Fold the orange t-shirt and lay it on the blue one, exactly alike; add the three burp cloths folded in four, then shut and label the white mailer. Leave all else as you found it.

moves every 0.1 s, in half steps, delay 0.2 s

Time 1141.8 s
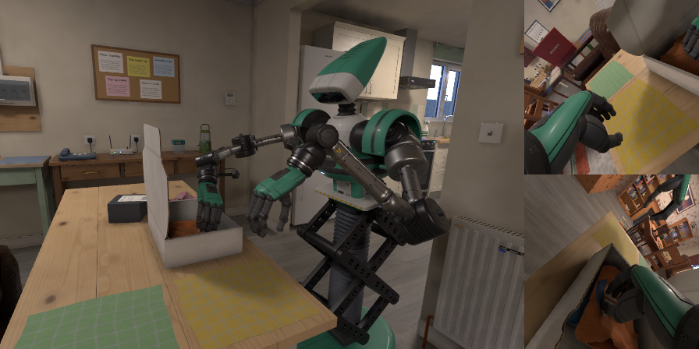C512 R458588458479597487546498411015t515532624i521561626m504562625r487563622l473565610e478536565 L502560395500600500594500534034t515478625i521429626m504429626r488428622l472426609e593560412

R502500501t500492500i500509500m500508500r500508500l500508500
R503500502t500486500i500514500m500514500r500514500l500511500
Rt500483500i500517500m500515500r500513500l500515500
R501498503t500482500i500521499m500517500r500516500l500518499
R502500504t500481500i500525499m500518500r500518500l500518498
Rt500478499i500527497m500519500r500517500l500516496
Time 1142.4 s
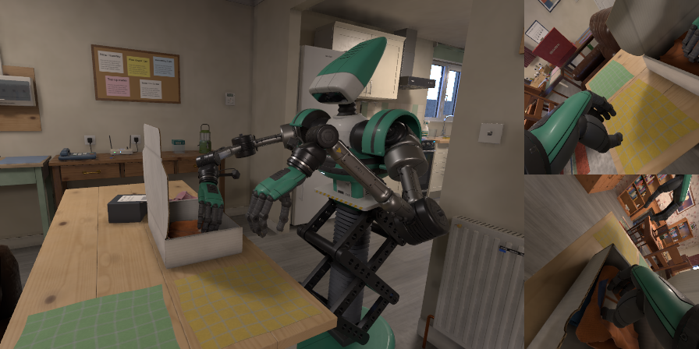C512 R459588459479597487547498411040t515520624i521574626m504575625r487575622l473576610e478536565 L502560395500600500594500534034t515478625i521429626m504429626r488428622l472426609e593560412

R501500503t500476498i500515500m500517500r500515499l500513495
R501498503t501481497r500511500
R502500504t501488497i500501501r500508500
Rt501496498r500504500
R501500503t500504501i500499500
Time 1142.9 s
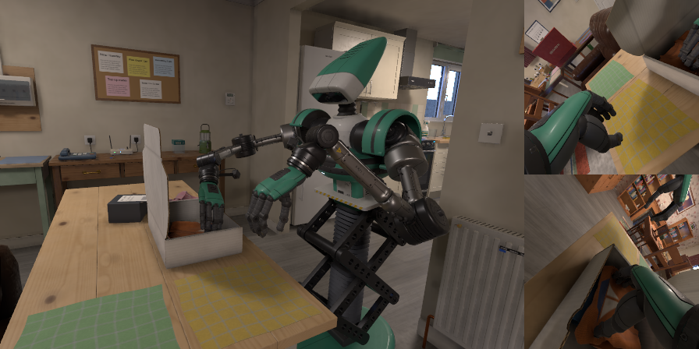C512 R459588459479597487547498412096t515488623i521604625m504600625r487599621l473600604e478536566 L502560395500600500594500534034t515478625i521429626m504429626r488428622l472426609e593560412

Rt499507502
R502500504t499506503
hold
hold
R503500502
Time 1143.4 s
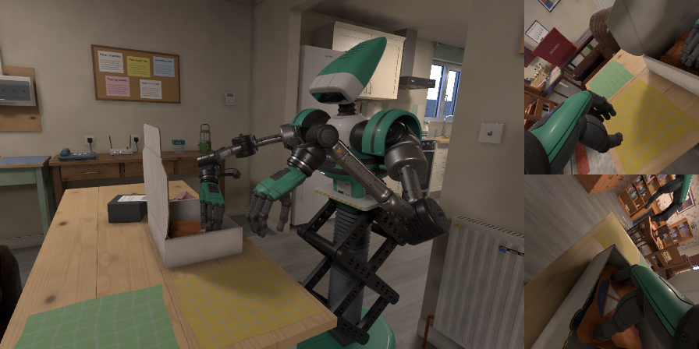C512 R459588460479597487546498411096t515490623i520599626m504602625r487603622l473601604e478536567 L502560395500600500594500534034t515478625i521429626m504429626r488428622l472426609e593560412

hold
R502500504
Ri501504499
Rt501501500
hold
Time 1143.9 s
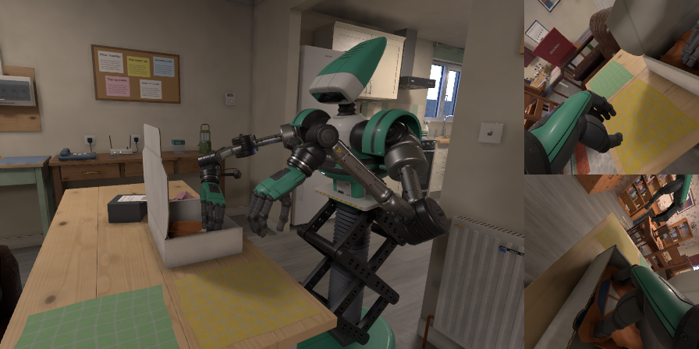C512 R460588461479597487546498411094t514491624i520599626m504602625r487603622l473601604e478536568 L502560395500600500594500534034t515478625i521429626m504429626r488428622l472426609e593560412

hold
hold
R500500500
R500502500
R500504500
R500504500
